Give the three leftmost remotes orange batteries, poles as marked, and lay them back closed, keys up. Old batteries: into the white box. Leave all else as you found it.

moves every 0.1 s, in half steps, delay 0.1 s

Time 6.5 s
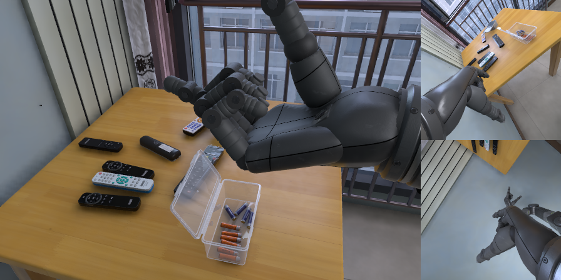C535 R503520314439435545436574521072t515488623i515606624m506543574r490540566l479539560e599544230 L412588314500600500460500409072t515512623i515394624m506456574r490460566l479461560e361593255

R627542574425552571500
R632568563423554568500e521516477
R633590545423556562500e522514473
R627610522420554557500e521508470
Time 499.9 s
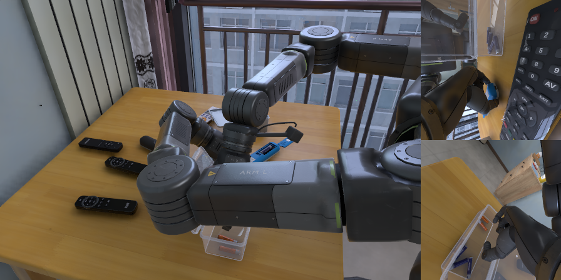C535 R504630366483597515476511404033t515513609i515580610m507543574r490540566l478539560e563573443 L515640415549576543434499575020t515477624i514429625m507455562r490457556l478458551e483589341

R500540494514498510500e494540484
R501536496e498542491
R502526499e501536496
R502520501e503532497
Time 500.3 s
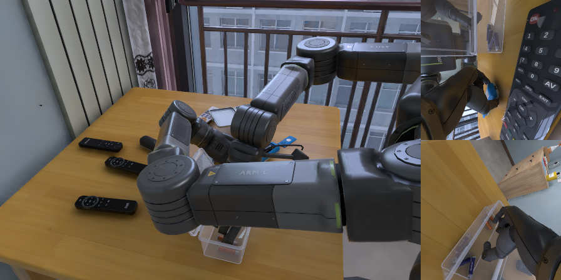C535 R504637365478595522476517404033t515513609i515580610m507543574r490540566l478539560e562579441 L515640415549576543434499575020t515477624i514429625m507455562r490457556l478458551e483589341

R502516501i500501501e506530500
R505510505491500504500
R505508512482502505500
R506506516478502506500
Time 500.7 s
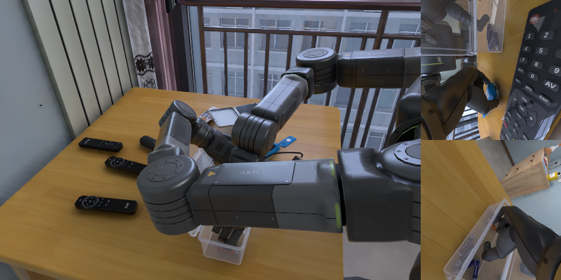C535 R504641365476595519476513404033t515513609i515581611m507543574r490540566l478539560e565587443 L515640415549576543434499575020t515477624i514429625m507455562r490457556l478458551e483589341

R506506516478500506500t501503498i501497497
R506504508t501505497i501495497
R504506501494500500500t501507497i501493497
R504504495496500501500t501511499i501490499
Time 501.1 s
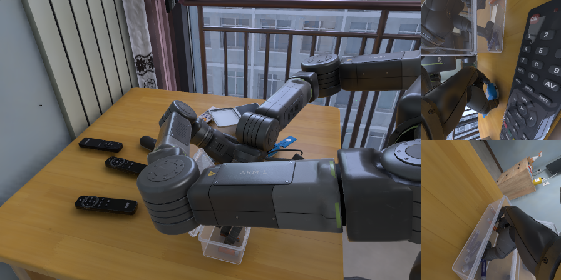C535 R505642367473596507475500403029t516516608i516578608m507543574r490540566l478539560e570591448 L515640415548576543434499575020t515477624i514429625m507455562r490457556l478458551e483589341

R503502497t501511500i501488500
R503500497496500501500i501495500
R503500497496500501500t501505500i501495500
R503504497495500503500t500503500i500495500
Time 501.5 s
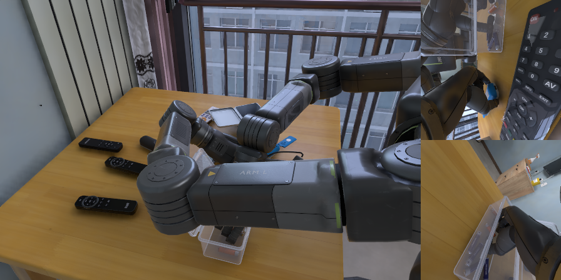C535 R505643366473596504475497403011t517529607i517566608m507543574r490540566l478539560e571594448 L515640415549576543434499575020t515477624i514429625m507455562r490457556l478458551e483589341

R502504499t499498500i500498500
R504504501498500501500t500498499i501496499m500500498r500501498l500500498
R502504501498500499500t500500499i501495498m500500497r500500497l501500497
R502502501m500500497r500500497
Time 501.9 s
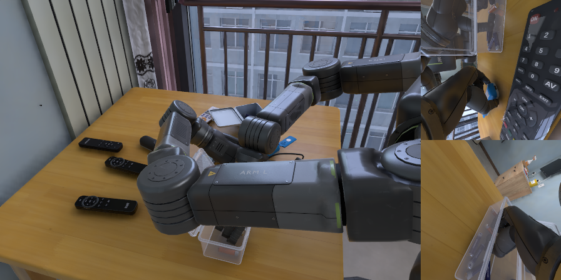C535 R505643366472596502475495403008t517530606i518563607m507543573r490540566l478539559e571595449 L515640415548576543434499575020t515477624i514429625m507455562r490457556l478458551e483589341

Rt501501500m500500497r500500497l501501497
Rt501502500i500499500m500500497r500500497
Ri500498500m500500497r500500497l500500498
Ri500497500m500500497r500501497l500500498
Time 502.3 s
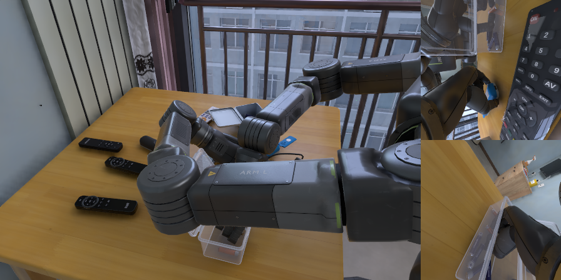C535 R505644366472596502475495403004t517531605i519558606m507543569r490540561l479540556e571595449 L515640415549576543434499575020t515477624i514429625m507455562r490457556l478458551e483589341

Rt501501500m500500497l500500498
Rt500502500i500498500m500501498r500501498l500501498
Ri500498500m500501498r500501499
Rr500501499 Lt508459483
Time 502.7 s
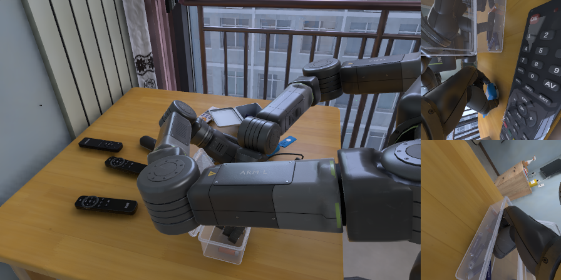C535 R505644366472596502475495403002t517533605i519556606m507544566r490541559l479540553e571595449 L515640415549576543434499575020t515477624i514429625m507455562r490457556l478458551e483589341

Rt501502500i501497500
hold
hold
R502494501
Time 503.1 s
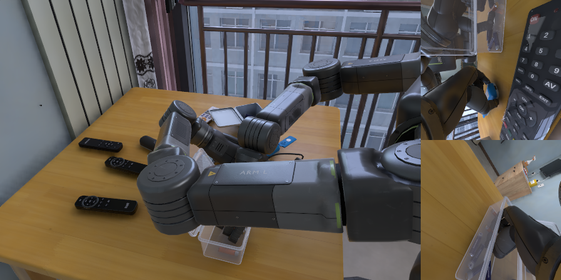C535 R505644366472596502475495403001t518534605i519555607m507544564r490542558l478541552e571595448 L515640415548576543434499575020t515477624i514429625m507455562r490457556l478458551e483589341

R504488501
R502482501t500501499i500497499
R502478501m500500501r500500501
R502462501m500500502l500500501
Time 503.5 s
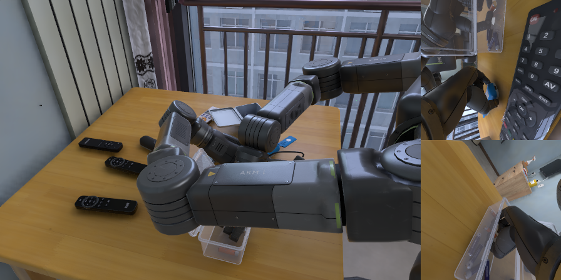C535 R505642366472596502475495403000t518534606i519555608m507544564r490542558l478541552e571594449 L515640415549576543434500575020t514477624i514429625m507455562r490457556l478458551e483589341

R502444501m500500503r500500502l500500502
R502428501
R502424501
R502446501
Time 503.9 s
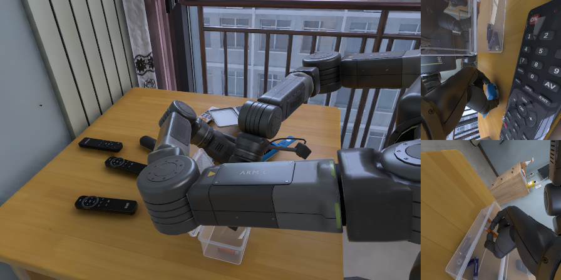C535 R505632366472596502475495403000t518534606i519555608m507544567r490542560l478541554e570589450 L515640415549576543434500575020t514477624i514429625m507455562r490457556l478458551e483589341

hold
hold
hold
hold
hold
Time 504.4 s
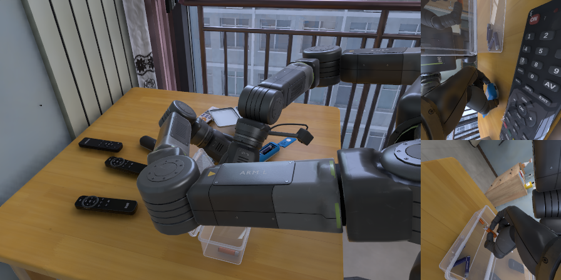C535 R505626366472596502475495403000t518534606i519555608m507544567r490542560l478541554e569586450 L515640415549576543434500575020t514477624i514429625m507455562r490457556l478458551e483589341

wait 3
R513468528499526496500e513470527
R524436556496554491500
R531418575494568490500
R532422573492570490500
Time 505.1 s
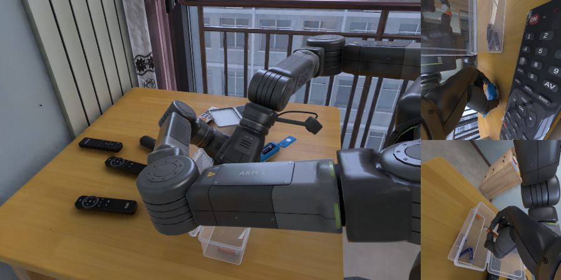C535 R508618373477597506453495412000t518534606i519555608m507544567r490542560l478541554e572580455 L515640415549576543434500575020t514477624i514429625m507455562r490457556l478458551e483589341

R530428572492570492500i500496498l501499500
R530434572492570492500t499502499
R532448573490568491500m500500499r500500499l500500499
R532464573489568493500t500503499i501495498m500500498
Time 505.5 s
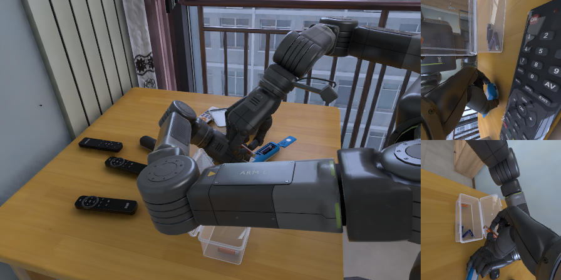C535 R515604388487599509417494445000t517534606i519555608m507544567r490542560l479540554e580571464 L515640415549576543434500575020t514477624i514429625m507455562r490457556l478458551e483589341

R532486571489568495500r500500498l500501498
R532502571489568495500m500500498e538492527
R530522571488566497500
R530540571490564499500i501496498
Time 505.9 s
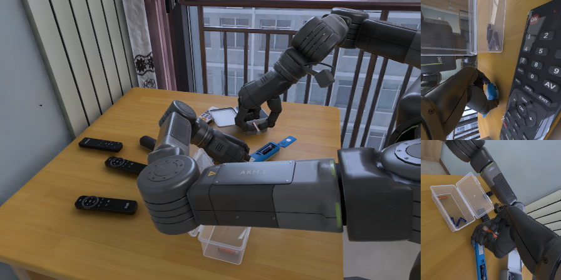C535 R521602403494600505401494489000t517534606i519555608m507544565r490542558l478541552e588568470 L515640415548576543434500575020t514477624i514429625m507455562r490457556l478458551e483589341

R532560571489566501500i501496497
R532572571489566501500
R532582571489566503500
R533584569491564504500i500496498m500500501e538554513
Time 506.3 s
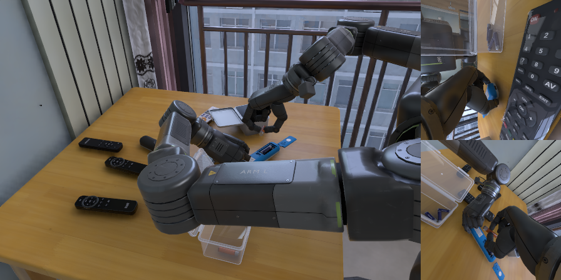C535 R527615418494600500407495536000t517534606i519555608m507544565r490542558l478541552e596575475 L515640415548576543434500575020t514477624i514429625m507455562r490457556l478458551e483589341

R533586569492564506500t500502499i500497498l500500501e537554510
R530578564494560507500i501496498
R520550541495538503500t500501499i501497498m500500501r500500501
R508518517498516501500m500500502r500500502l501499501
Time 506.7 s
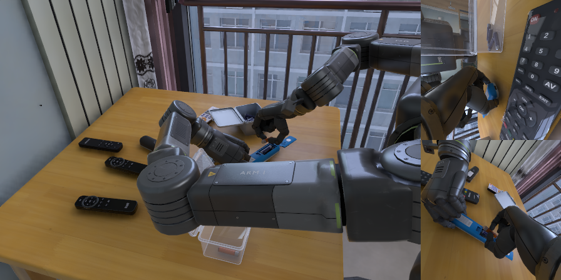C535 R533632432489599497432495573000t517534606i519555608m507544566r490542558l478541553e605589477 L515640415548576543434500575020t514477624i514429625m507455562r490457556l478458551e483589341

hold
hold
hold
hold
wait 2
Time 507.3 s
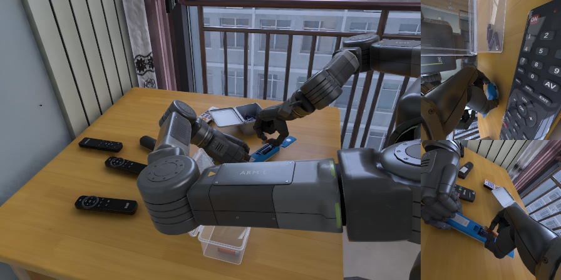C535 R533632432489599497432495573000t517534606i519555608m507544567r490542560l479540554e605589477 L515640415548576543434500575020t514477624i514429625m507455562r490457556l478458551e483589341

hold
hold
hold
R501498498
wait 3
R501514498499500502500
R501530498497500503500
R501532498
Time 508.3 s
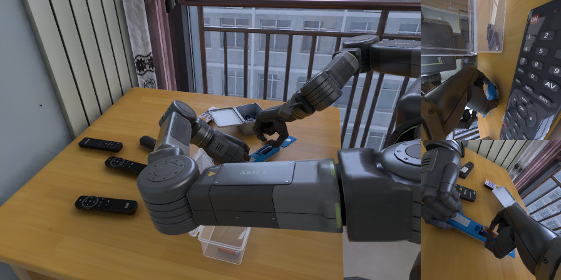C535 R533634432488599497432495573000t517534606i519555608m507544567r490542560l479540554e605590477 L515640415548576543434500575020t514477624i514429625m507455562r490457556l478458551e483589341

R500520500
R500514500
R502514501
R502508499
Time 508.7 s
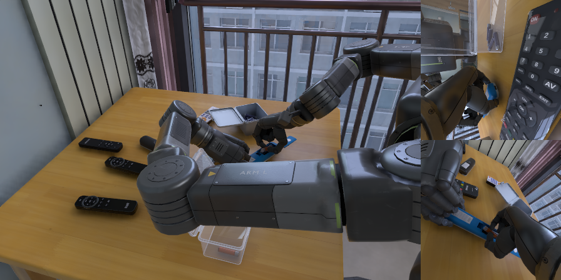C535 R533639432488599495432495574000t517534606i519555608m507544567r490542560l479540554e607593477 L515640415548576543434500575020t514477624i514429625m507455562r490457556l478458551e483589341

hold
hold
Ri500498499l500500501
Ri500499500l500500501
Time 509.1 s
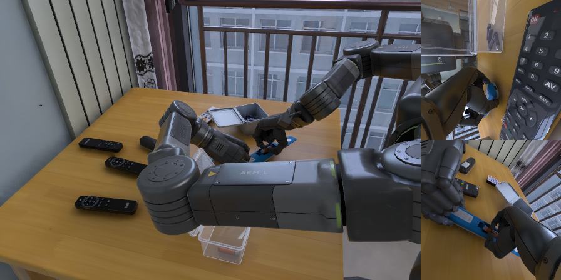C535 R533639432488599496432495574000t518535606i519555608m507544567r490542560l479540554e607594477 L515640415548576543434500575020t514477624i514429625m507455562r490457556l478458551e483589341

Rt500499500i500501500l500500499
Rt500498500i500501500l500500499
Rt500497500i500502499
Rt500496501i500503500
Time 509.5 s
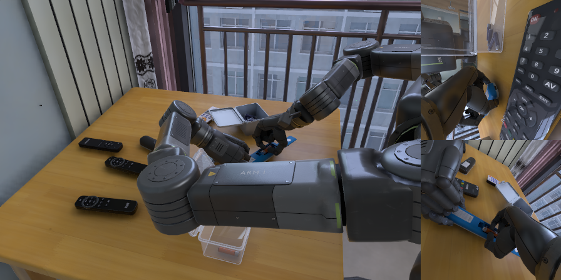C535 R533640432488599496432495574001t518534605i519556608m507544567r490542560l479540554e607594476 L515640415548576543434500575020t514477624i514429625m507455562r490457556l478458551e483589341

Rt500496501i500503500
Rt500496501
R500498500t500496501
R500488500i500501500
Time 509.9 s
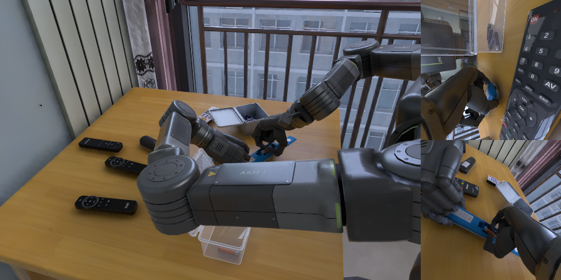C535 R533640432488599496432495574006t518531605i519559608m507544567r490542560l478540554e607594477 L515640415548576543434500575020t514477624i514429625m507455562r490457556l478458551e483589341

R500474500500498500500t500494502i499507500m500500501r500500501l500500501
R500466500500492500500t499491502i498512500m500499504r500499503l500500502e504474507
R502470501499484498500t497488502i497515500m499499505r500499505
R502478501497476495500t496486508i497516505m499500505r500498503l500500502
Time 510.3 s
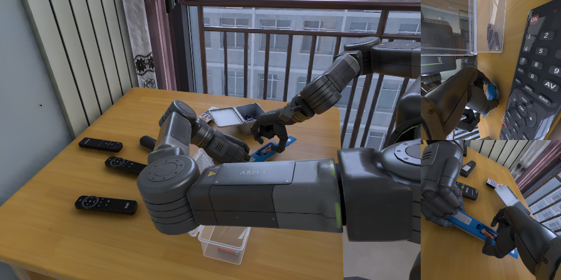C535 R533634432489599495428496570022t516520607i517571608m507543571r490541563l478540555e608589478 L515640415548576543434499575020t515477624i514429625m507455562r490457556l478458551e483589341

R501488502496470493500t498486513i498516513r500500502
R501492504496466491500t500484515i499514516r500500502l500500502
R501492502496464491500t503486509i500511511
R502492501498464491500t502493504i500508505l500500502
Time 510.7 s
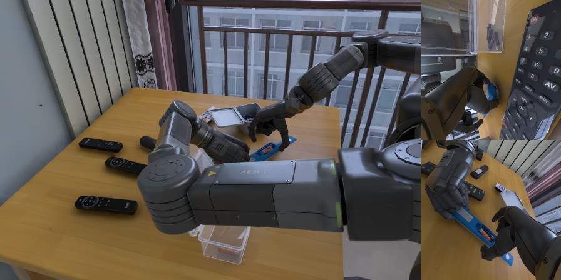C535 R533633432496599491416501554049t515503623i515590623m506544574r490540565l478540557e612587480 L515640415548576543434500575020t515477624i514429625m507455562r490457556l478458551e483589341

R502492501498464491500t500497501i500505501l501499502
R502492501498464491500e514476508
R501492502498466491500m500500501
R501492502500466492500
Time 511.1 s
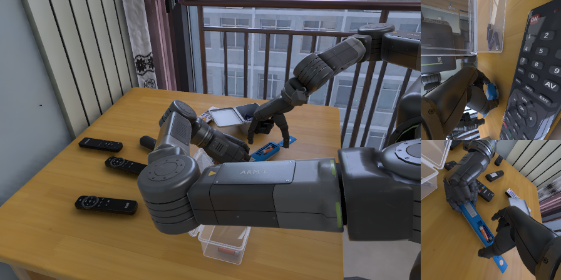C535 R534631433506599490404508528057t515498625i515596625m506544574r490540566l479539559e616581482 L515640415548576543434500575020t515477624i514429625m507455562r490457556l478458551e483589341

R500494500500464492500
R500494500501464490500
R502492501503464490500
R502492499502466492500
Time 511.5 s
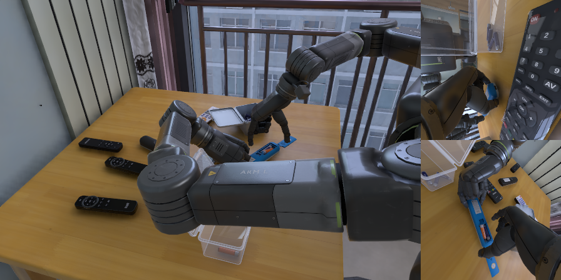C535 R534631433514599493401514507057t515498625i515596625m506544575r490540566l479539559e616580482 L515640415548576543434500575020t515477624i514429625m507455562r490457556l478458551e483589341

R502492499502466492500
R500494500503464490500
R501494498505464491500
R502494499505464491500e482486497
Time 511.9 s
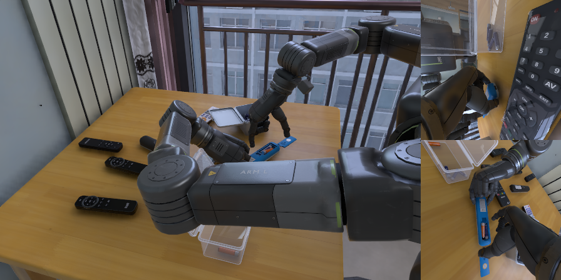C535 R535629433521598499404520482057t515498625i515596625m506544575r490540566l479539559e614577482 L515640415548576543434499575020t515477624i514429625m507455562r490457556l478458551e483589341

R502492499506464493500
R502492501506464493500
R504494499506464493500
R502494499506464493500
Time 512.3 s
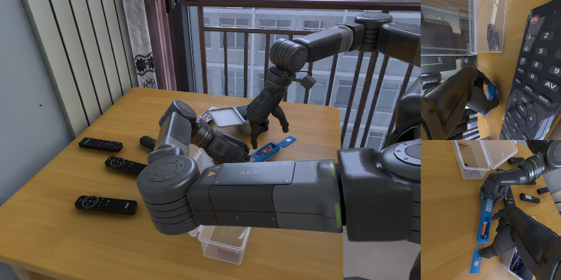C535 R535628434525596509412526460057t515498625i515596625m506544575r490540566l479539559e611575481 L515640415548576543434500575020t514477624i514429625m507455562r490457556l478458551e483589341

R503492497506464493500
R502492499508464494500
R504494499508466494500
R502496499505478497500
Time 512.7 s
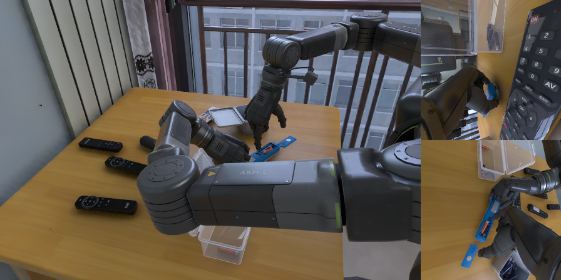C535 R536627434525595520427532440057t515498625i515596625m506544575r490540566l479539559e607574480 L515640415548576543434500575020t514477624i514429625m507455562r490457556l478458551e483589341

hold
hold
hold
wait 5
R500510500
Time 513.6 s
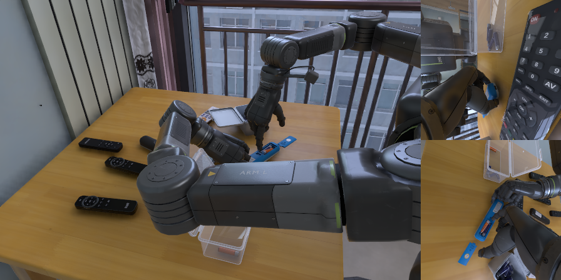C535 R536627434525594523431534436057t515498625i515596625m506544575r490540566l479539559e605574479 L515640415548576543434500575020t514477624i514429625m507455562r490457556l478458551e483589341

R501520498
R504516501
R509504505e508496502
R512498509
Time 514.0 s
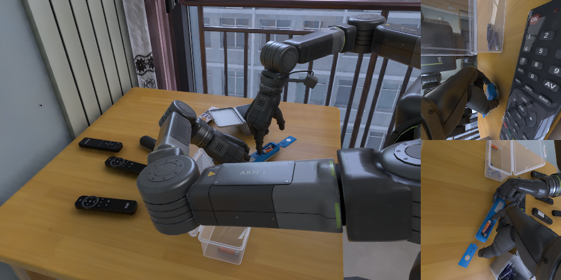C535 R536630434525594523431534436057t515498625i515596625m506544575r490540566l479539559e605575479 L515640415548576543434500575020t514477624i514429625m507455562r490457556l478458551e483589341

R512498509
R510500509
R509500507
R509500507i501496501
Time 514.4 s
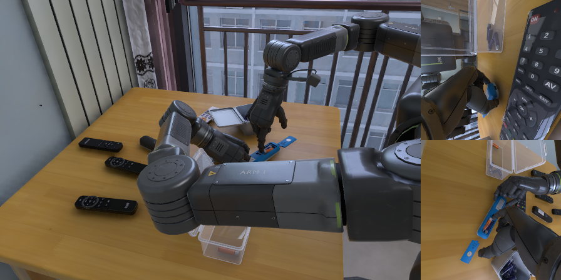C535 R538630436525594523431534436059t515498625i515600625m506544575r490540566l479539559e608575480 L515640415548576543434500575020t514477624i514429625m507455562r490457556l478458551e483589341

R511500507i501494501
R511502507
R509506507i500492501
R505510504
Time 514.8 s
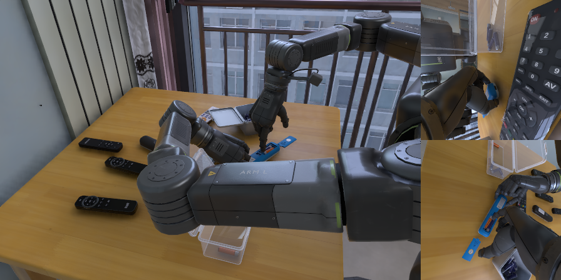C535 R539630437524594523431533436059t515498625i515600624m506544575r490540566l479539559e610575481 L515640415548576543434500575020t514477624i514429625m507455562r490457556l478458551e483589341

R503512503i500492502
R504512501i500491502
R504512501t500497500i501493502
R505510504499502502500
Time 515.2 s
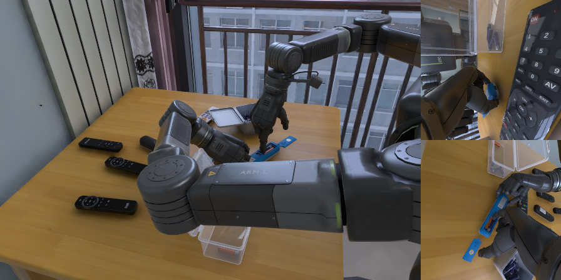C535 R539632437524594522431533436059t515497625i515599625m506544575r490540566l479539559e610576481 L515640415548576543434500575020t514477624i514429625m507455562r490457556l478458551e483589341

R507508506497502503500t500497500i501495502
R509508507495500503500t500497500i501497502
R509508507495500505500
R509508507495500505500t500497499i500499500
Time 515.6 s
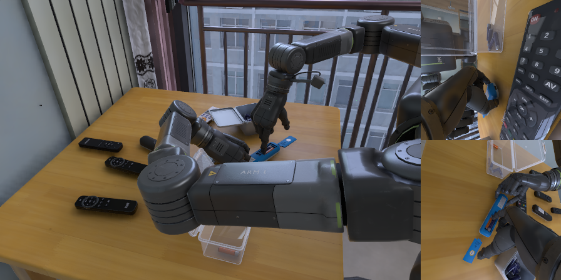C535 R540633438521596519429528435064t515493625i515600626m506544575r490540566l479539559e613577482 L515640415548576543434499575020t515477624i514429625m507455562r490457556l478458551e483589341

R507508504496500505500t500497499i501500500
R507508504496500505500t500495499i501502500
R507506504495500505500i501502499
R504502501
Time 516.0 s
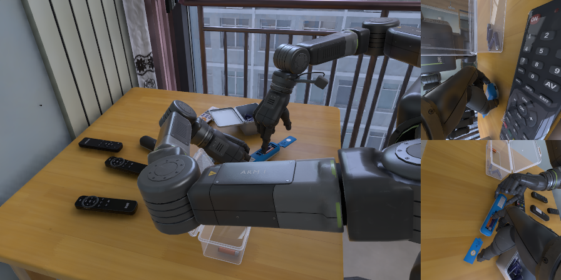C535 R541633439516598515428522434070t515488623i515603625m506544575r490540566l479539559e618579483 L515640415548576543434499575020t515477624i514429625m507455562r490457556l478458551e483589341

R501496498i500502499
R501490498
R501484498500500500500i500504499
R495478495497502503500
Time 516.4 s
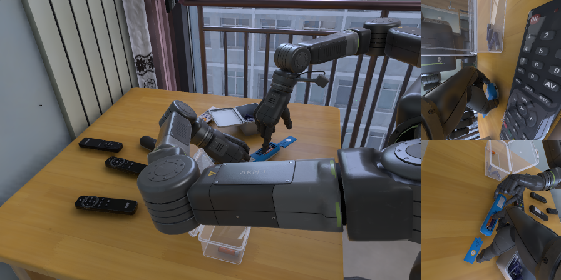C535 R541633439515598514428520434070t515487623i515601625m506544575r490540566l479539559e619580483 L515640415548576543434500575020t515477624i514429625m507455562r490457556l478458551e483589341

R488474492493504509500t500507501i500498500
R475480485488508515500t500511503i500492502m500500499
R464492480482510522500t500529504i500474504m500500497r500500498l500500498
R461500477478512527500t500503501i500501500m500499500r499500500l500500501e513526499
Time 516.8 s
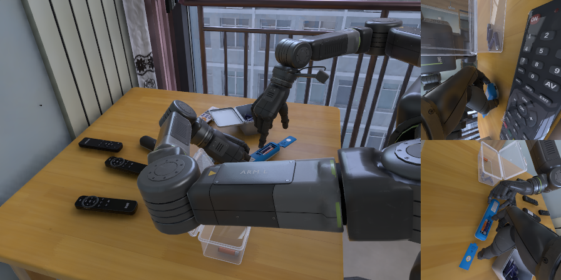C535 R537629436508599507424511436058t515496625i515594627m506544574r490540566l479539559e619579483 L515640415548576543434499575020t515477624i514429625m507455562r490457556l478458551e483589341

R458500478478514529500t500517501i500490501m500500499r500500499l500500499
R459500476479514530500t502532496i502474497m500500497r500500497l500500498
R463500477482512528500t503547491i503455493m500500497r500500497l501500497
R477500485487508517500t500477497i499524496m500500502r500500502l500500502
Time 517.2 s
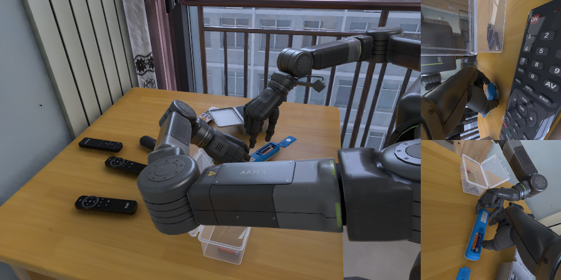C535 R527629431488599492419486443013t516527626i516567628m506544571r490540564l479539557e622585482 L515640415548576543434500575020t515477624i514429625m507455562r490457556l478458551e483589341

Rt499461500i498539499r500500502l500500502
Rt499460501i499538499r500500502
Rr500500501l500500501
hold
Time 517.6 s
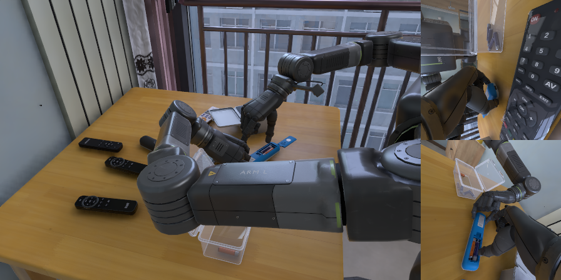C535 R525629430483598488418479446058t515498625i515597626m506544574r490540565l479539559e623588482 L515640415548576543434500575020t515477624i514429625m507455562r490457556l478458551e483589341

hold
hold
R501498498
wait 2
R501506498
R501514498
R500520500
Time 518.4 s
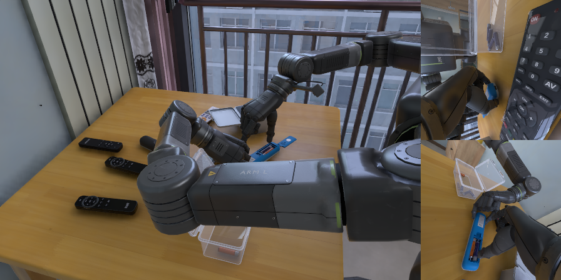C535 R525629430483598488419479446061t515495625i515598626m506544574r490540566l479539560e622588482 L515640415548576543434499575020t515477624i514429625m507455562r490457556l478458551e483589341

R502518501
R505512504
R507504504
R509502507
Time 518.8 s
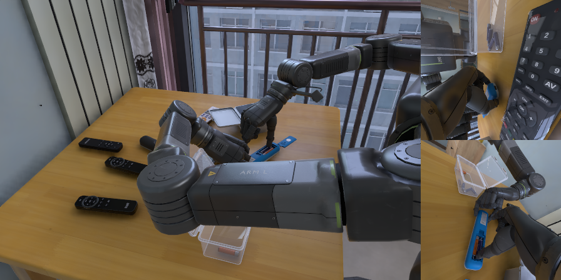C535 R525633430483598488419479446060t516496625i515598626m506544574r490540566l479539560e623590482 L515640415548576543434500575020t515477624i514429625m507455562r490457556l478458551e483589341

R511504507
R509506507t499498499
R505508504
R504510501
